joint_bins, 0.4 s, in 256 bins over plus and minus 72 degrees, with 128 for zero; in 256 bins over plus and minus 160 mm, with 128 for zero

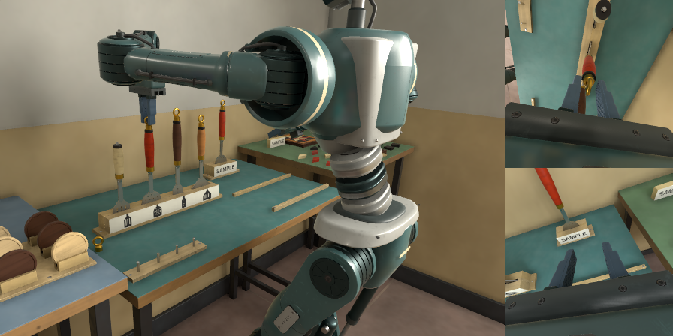R joints 32 79 -61 130 0 -54 87, 474 -331 207, 87 -7 -50, -9 -100 0, 42. L joints 93 32 -85 78 91 -97 -45, 545 177 303, 0 0 -100, 100 -1 0, 24. Torso joints 420. Base. Camera -373 782 502, 62 -72 -30, -75 -66 4

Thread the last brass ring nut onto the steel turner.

128 128 128 128 128 128 128 98 135 129 128 128 133 123 126 55 128 128 128 128
